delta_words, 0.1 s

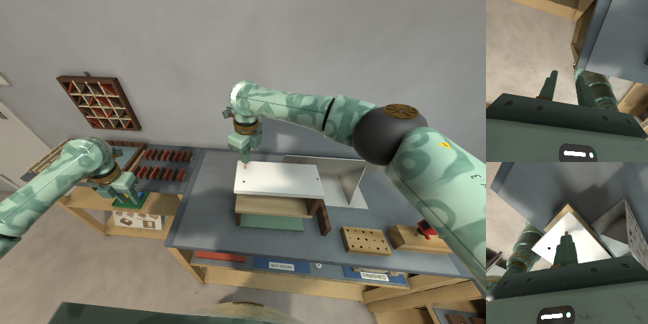R 8 407 410, 0 100 1, 58 -1 82, 0. L -373 496 311, 0 100 1, 100 0 -8, 36. Base. Head 5 46. Camera 733, 0 72 70, 100 0 0

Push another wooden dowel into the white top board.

R down 4 near 1 L right 0 B500500500
